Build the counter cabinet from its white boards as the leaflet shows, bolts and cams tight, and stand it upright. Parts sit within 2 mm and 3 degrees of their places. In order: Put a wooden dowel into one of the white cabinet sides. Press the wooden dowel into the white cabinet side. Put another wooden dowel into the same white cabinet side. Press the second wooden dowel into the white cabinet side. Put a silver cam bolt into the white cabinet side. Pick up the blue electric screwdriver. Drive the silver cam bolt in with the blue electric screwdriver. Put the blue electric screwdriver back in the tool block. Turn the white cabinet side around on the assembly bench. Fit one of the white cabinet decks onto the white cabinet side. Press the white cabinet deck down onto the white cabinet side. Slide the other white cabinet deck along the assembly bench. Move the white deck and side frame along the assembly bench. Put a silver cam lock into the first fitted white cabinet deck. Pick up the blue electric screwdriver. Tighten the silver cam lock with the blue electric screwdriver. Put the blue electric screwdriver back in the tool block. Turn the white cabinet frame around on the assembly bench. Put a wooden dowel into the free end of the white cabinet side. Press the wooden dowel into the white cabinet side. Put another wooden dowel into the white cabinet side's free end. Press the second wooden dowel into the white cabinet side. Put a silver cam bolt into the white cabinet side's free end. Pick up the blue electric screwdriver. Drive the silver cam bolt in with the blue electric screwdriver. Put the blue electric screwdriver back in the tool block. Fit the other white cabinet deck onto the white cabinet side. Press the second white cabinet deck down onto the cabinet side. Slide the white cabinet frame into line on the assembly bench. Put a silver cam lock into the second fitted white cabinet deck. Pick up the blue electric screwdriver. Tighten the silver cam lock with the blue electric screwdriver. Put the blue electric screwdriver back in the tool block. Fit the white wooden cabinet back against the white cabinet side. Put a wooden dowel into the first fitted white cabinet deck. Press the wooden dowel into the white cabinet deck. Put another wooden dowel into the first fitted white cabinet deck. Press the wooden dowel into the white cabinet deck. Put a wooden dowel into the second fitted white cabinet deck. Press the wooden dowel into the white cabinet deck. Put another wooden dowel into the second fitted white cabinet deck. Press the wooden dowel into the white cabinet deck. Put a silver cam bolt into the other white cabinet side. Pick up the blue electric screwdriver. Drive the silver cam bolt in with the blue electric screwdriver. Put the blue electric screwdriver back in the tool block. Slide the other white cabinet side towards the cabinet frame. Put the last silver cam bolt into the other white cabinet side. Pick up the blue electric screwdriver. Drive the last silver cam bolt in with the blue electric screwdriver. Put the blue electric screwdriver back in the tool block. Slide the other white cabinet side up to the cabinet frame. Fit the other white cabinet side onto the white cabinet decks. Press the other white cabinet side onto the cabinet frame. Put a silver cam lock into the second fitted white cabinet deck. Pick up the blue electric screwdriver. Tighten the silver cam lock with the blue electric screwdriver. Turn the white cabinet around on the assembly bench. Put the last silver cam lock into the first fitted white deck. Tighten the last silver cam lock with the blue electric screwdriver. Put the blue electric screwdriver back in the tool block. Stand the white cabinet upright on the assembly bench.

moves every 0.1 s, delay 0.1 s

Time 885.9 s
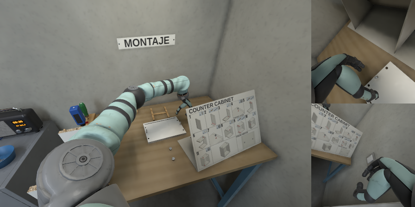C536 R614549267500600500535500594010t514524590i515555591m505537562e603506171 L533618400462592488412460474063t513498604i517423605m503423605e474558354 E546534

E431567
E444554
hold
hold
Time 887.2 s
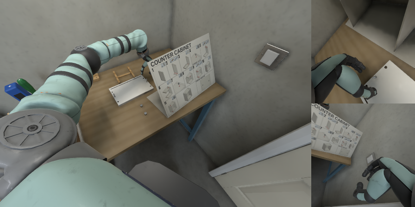C553 R600545302500600500507500600010t514524590i515555591m505537562e617502206 L484621405467592478423460450042t513488604i517434605m503433605e441558345 E529550

L499518498t500499500i500501500m500501500
Lt500493499i500505499m500502499
Lt500499500i500503500m500504500
Lt500497500m500505500
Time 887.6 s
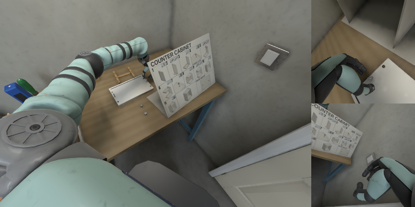C553 R600545302500600500507500600010t514524590i515555591m505537562e617502206 L484626405467592478423460450030t513481604i517440605m503438605e441561344 E529550

Lt500498501
Lt500495500i500502500
Lt501487497i500507498m500503499
L499503499t500497500i500501500m500501500
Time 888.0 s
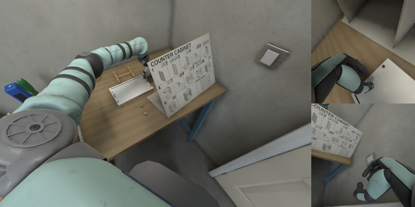C553 R600545302500600500507500600010t514524590i515555591m505537562e617502206 L484626405467592478423460450021t513477604i517444605m503442605e441561344 E529550

L499510500t500502500
L499514500i500496501
L500512499
L500510498
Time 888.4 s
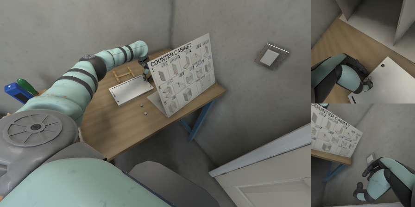C553 R600545302500600500507500600010t514524590i515555591m505537562e617502206 L484632406467592478423460450023t513478604i517443605m503442605e444564344 E529550

L499510498
L499508499
hold
hold
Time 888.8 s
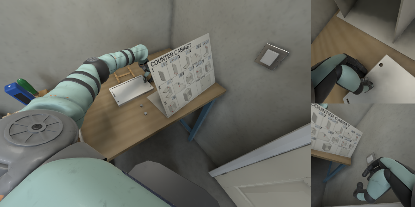C553 R600545302500600500507500600010t514524590i515555591m505537562e617502206 L483636406467592478423460450024t513478604i517442605m503442605e445566343 E529550

hold
Lt500496500i500504500m500505500
hold
Li500504500m500505500
Lt500496500i500504500m500505500
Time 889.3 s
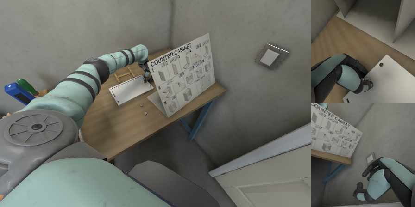C553 R600545302500600500507500600010t514524590i515555591m505537562e617502206 L483636406467592478423460450018t513476604i517446605m503447605e445566344 E529550

Lt500496500i500504500m500505500
Li500504500m500501500
Lt500495500i500505500m500499499
L499499498t500494500i501500500
Lt500493500
Lt500496499i500502499
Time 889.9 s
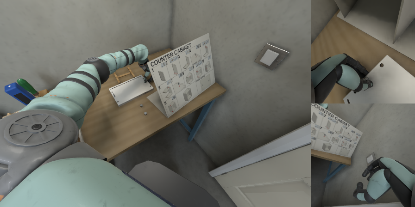C553 R600545302500600500507500600010t514524590i515555591m505537562e617502207 L484635406467592478423460450014t513475605i518449606m503448605e445566344 E529550

Lt501486495i499511497m500504499
Lt503475489i499520493m500509497
Lt504467483i499524489m501511495
hold
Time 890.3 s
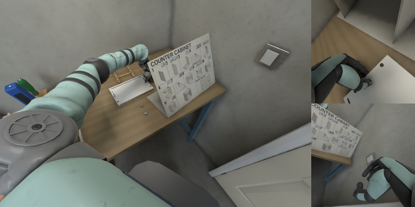C553 R600545302500600500507500600010t514524590i515555591m505537562e616502207 L484635406467592478423461449009t514471604i521451606m503449604e445566344 E529550

Lm501510496
L498501499500500500500i498523489
Lt504470485
hold
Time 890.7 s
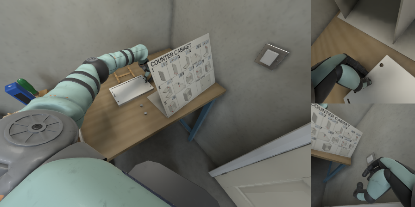C553 R600545302500600500507500600010t514524590i515555591m505537562e617502207 L484635406468592479423462449008t513471604i518451606m504450604e445566344 E529550

hold
hold
L496501496
L492501492
L486501486
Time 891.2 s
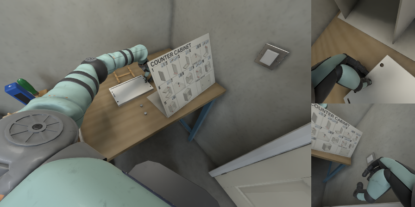C553 R600545302500600500507500600010t514524590i515555591m505537562e616502207 L483635405468593479423462449008t513471604i519451606m504449605e441566343 E529550

L481501481
L478501478
L478501478e472492493
L478501478
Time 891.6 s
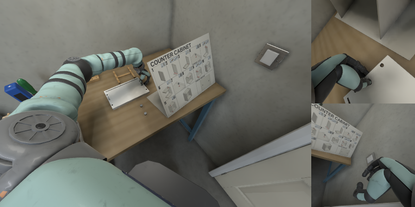C553 R600545302500600500507500600010t514524590i515555591m505537562e617502207 L475635397468593480423462449008t513471604i519451606m504449605e428563341 E529550

L479501478
L479501478
L479501478499501501500t505470485i498523488m500511495
L479501478
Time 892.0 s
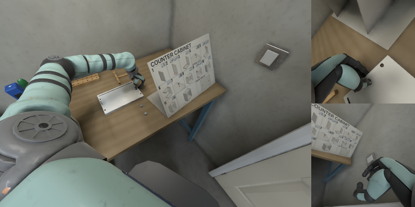C553 R600545302500600500507500600010t514524590i515555591m505537562e616502207 L467635388468593480422463449008t512470604i518451606m504449605e416559336 E529550

L478501478
L479501479
L479501479
L482501477
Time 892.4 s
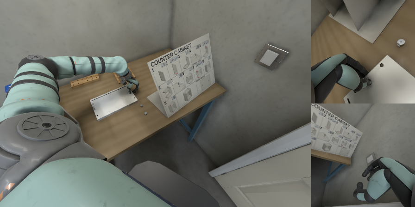C553 R600545302500600500507500600010t514524590i515555591m505537562e617502207 L459635380468593480422463450008t512470604i517451606m504449605e407555331 E529550

L488501475
L495501473498499501500
L503501472498498501500
L509501472499497501500t507470485
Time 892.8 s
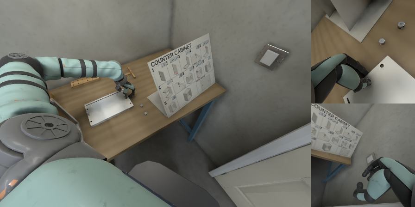C553 R600545302500600500507500600010t514524590i515555591m505537562e617502207 L457635370468593480423462449008t512471604i517451605m504449605e402551327 E529550

L511501473
L511501473499498501500
L511501473499497501500
L512501472
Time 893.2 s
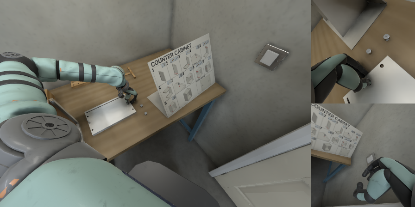C553 R600545302500600500507500600010t514524590i515555591m505537562e617502207 L462635359469593479425462446008t511471604i517451605m505449605e400550326 E529550

L512501472498498501500
L512501473499497501500
L511501473
L512501473499498501500
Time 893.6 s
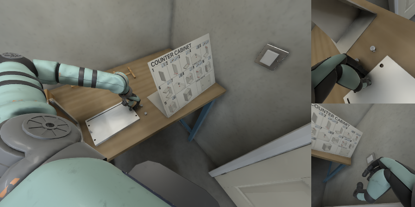C553 R600545302500600500507500600010t514524590i515555591m505537562e617502207 L467635348469593478426462444008t512471604i517451605m505449605e400551326 E529550

L512501473498498501500
L513501473
L514501473499499500500t508470485m499511494e507506506
L514501474e510508507
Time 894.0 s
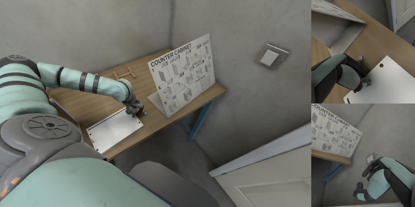C553 R600545302500600500507500600010t514524590i515555591m505537562e617502207 L472635337470593477427462443008t511471604i517451605m504449605e402553327 E529550

L515501474e509511507
L514501474e509514506
L514501474
L513501476t508470485m501509496
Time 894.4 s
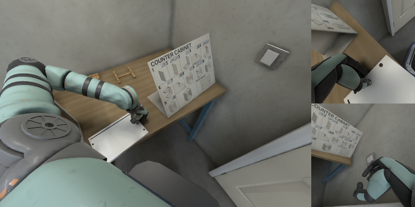C553 R600545302500600500507500600010t514524590i515555591m505537562e617502207 L478635327470593477427463443008t512471604i517451605m503450604e405557330 E529550

L511501480
L507501487
L503501493
L501501496
